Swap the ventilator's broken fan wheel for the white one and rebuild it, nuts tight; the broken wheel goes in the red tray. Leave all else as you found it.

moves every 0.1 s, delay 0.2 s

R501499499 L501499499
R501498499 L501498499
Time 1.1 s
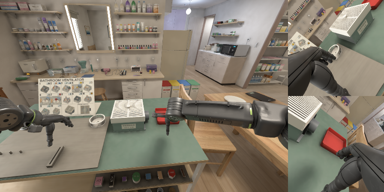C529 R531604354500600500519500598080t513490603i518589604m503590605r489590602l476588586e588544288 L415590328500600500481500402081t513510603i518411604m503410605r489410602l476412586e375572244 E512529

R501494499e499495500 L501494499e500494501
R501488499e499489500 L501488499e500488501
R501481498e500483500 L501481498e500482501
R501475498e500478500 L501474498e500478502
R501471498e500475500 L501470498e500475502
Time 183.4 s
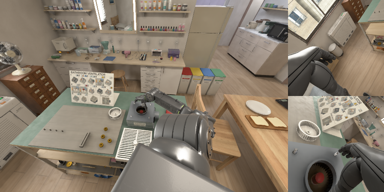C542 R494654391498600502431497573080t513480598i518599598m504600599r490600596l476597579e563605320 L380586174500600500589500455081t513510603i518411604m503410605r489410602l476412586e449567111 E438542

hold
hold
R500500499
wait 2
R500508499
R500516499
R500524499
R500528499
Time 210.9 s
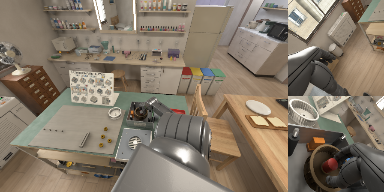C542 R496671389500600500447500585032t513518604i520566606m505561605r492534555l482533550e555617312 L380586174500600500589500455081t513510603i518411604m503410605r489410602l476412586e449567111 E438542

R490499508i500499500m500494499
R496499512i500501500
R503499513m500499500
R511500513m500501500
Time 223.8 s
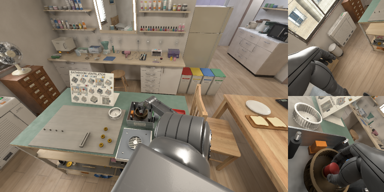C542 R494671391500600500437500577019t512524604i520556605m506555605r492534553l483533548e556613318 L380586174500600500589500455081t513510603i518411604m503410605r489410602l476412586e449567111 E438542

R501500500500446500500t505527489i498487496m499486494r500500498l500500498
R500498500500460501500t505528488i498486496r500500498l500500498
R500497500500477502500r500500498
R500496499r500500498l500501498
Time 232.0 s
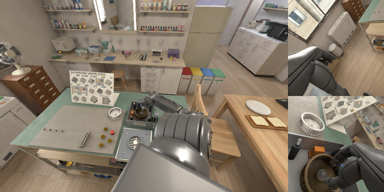C542 R495664391500600500431500573035t512515605i520563606m506563605r492534556l482533550e560607321 L380586174500600500589500455081t513510603i518411604m503410605r489410602l476412586e449567111 E438542

hold
hold
R500499499
hold
R500499499
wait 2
R500508499
R500516499
R500525499
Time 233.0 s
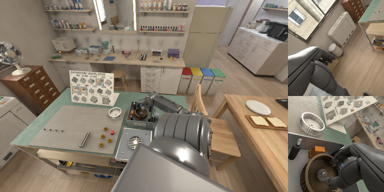C542 R494664391500600500431500573035t512515605i520563606m506563605r492534556l482533550e560607321 L380586174500600500589500455081t513510603i518411604m503410605r489410602l476412586e449567111 E438542

R501527499
R500526499
R500522499
R501514499
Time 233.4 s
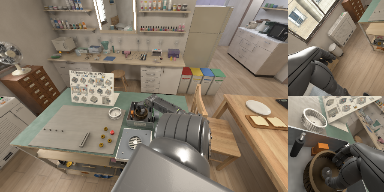C542 R494670391500600500431500573035t512515605i520563606m506563605r492534556l482533550e558609320 L380586174500600500589500455081t513510603i518411604m503410605r489410602l476412586e449567111 E438542

R501507500
hold
hold
hold
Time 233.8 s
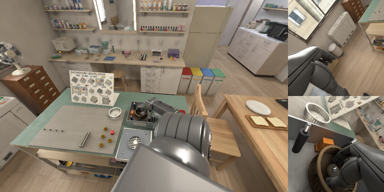C542 R494676391500600500431500573035t513515605i520563606m506563605r492534556l482533550e556611320 L380586174500600500589500455081t513510603i518411604m503410605r489410602l476412586e449567111 E438542

Rm499501500
hold
Rt500505500i500494500m500495500
hold
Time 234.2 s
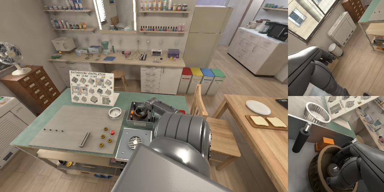C542 R494676391500600500431500573034t513516605i520563606m505562605r492534556l482533550e556611320 L380586174500600500589500455081t513510603i518411604m503410605r489410602l476412586e449567111 E438542

Rt500505500i500494500m500495500
Rt500505500i500494500m500495500
Rt500501500i500494500m500495500
Rt500502500i500498500m500499500
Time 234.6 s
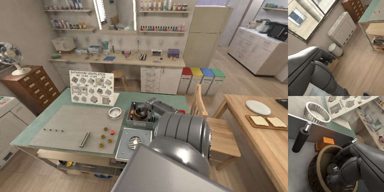C542 R494676391500600500431500573025t513520605i520557606m505558605r492534556l482533550e556611320 L380586174500600500589500455081t513510603i518411604m503410605r489410602l476412586e449567111 E438542

Rt501510497i499496498m500497498r500500499l500500499
Rt502519494i499493497m500493496r500500497l500500498
Rt502523493i499490497m499490496l501500498
Ri499490497l501500498
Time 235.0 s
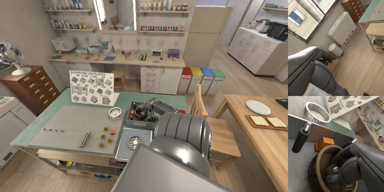C542 R494676391500600500431500573022t513521605i520555605m505557605r492534555l482533550e556611320 L380586174500600500589500455081t513510603i518411604m503410605r489410602l476412586e449567111 E438542

R501498500r500500498l501500498
R501495500i498490497m500489496r500500498l500500498
R501493500r500500498l500500498
R500491500
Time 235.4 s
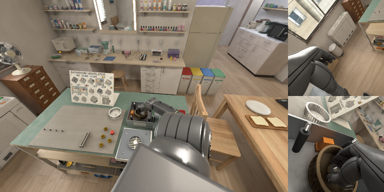C542 R494676391500600500431500573020t513522604i520555605m504557605r492533552l483533547e556611320 L380586174500600500589500455081t513510603i518411604m503410605r489410602l476412586e449567111 E438542

R500491500r500500498l500500498
R500491500
R501491500
R501490500t501520493r500501498l500501499
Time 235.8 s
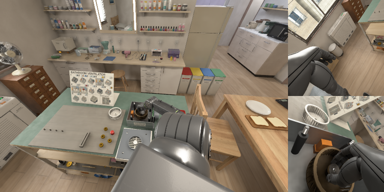C542 R494674391500600500431500573020t513522604i520555605m505556605r492533550l482533545e556610320 L380586174500600500589500455081t513510603i518411604m503410605r489410602l476412586e449567111 E438542

R501489500
R501487500
R501488499
Rr499501499l500501499
